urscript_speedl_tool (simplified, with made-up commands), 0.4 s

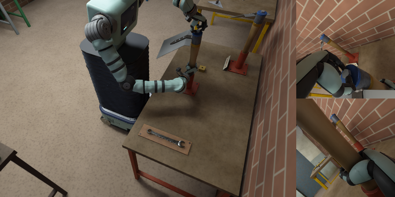R 235 812 927, -6 0 100, 100 0 6, 0, tips 13 39 101, 18 47 103, 4 38 103. L 236 578 888, 0 100 0, -96 0 -28, 7, tips 15 -25 90, 15 -54 92, 5 -37 62. Base. Camera 1657, -2 78 62, 100 3 0

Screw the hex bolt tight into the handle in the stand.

right: speedl(in_tool([0.000, 0.000, 0.001, 0.00, 0.00, 0.00]), a=5)
right: rq_move(255)
right: set_thumb([0.000, 0.000, 0.000])
right: set_index([0.000, 0.000, 0.000])
right: set_middle([0.000, 0.000, 0.000])
left: speedl(in_tool([-0.001, -0.004, 0.000, -0.01, 0.01, 1.89]), a=5)
left: rq_move(255)
left: set_thumb([0.003, -0.021, -0.011])
left: set_index([0.005, 0.019, -0.012])
left: set_middle([0.000, 0.000, -0.006])
set_base([0.000, 0.000, 0.000])
